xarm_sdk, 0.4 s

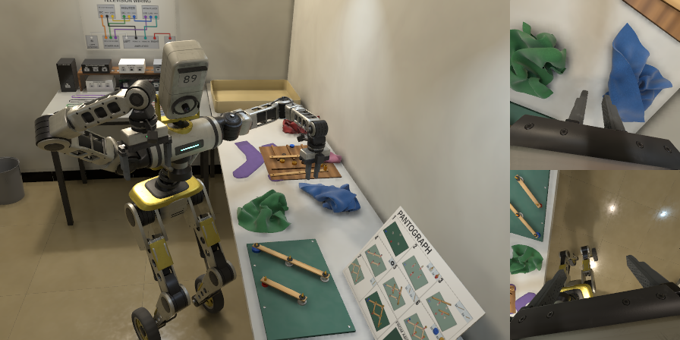R 331 -267 422, 0 0 -100, 0 -100 0, 110. L 324 436 144, 0 0 -100, 27 96 0, 27. Base. Camera 1238 -688 999, -64 57 -51, 64 76 5
right.set_servo_cartesian([331.4, -267.4, 421.7, 180.0, 0.1, 0.0])
right.set_gripper_position(850)
left.set_servo_cartesian([323.6, 435.5, 144.1, -179.8, 0.3, 164.4])
left.set_gripper_position(208)
base.move(0.0, 0.0, 0.0)

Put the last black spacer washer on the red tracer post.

right.set_servo_cartesian([331.3, -267.6, 421.7, 180.0, 0.0, 0.0])
left.set_servo_cartesian([323.4, 435.5, 144.0, -179.8, 0.2, 164.4])
base.move(0.0, 0.0, 14.0)
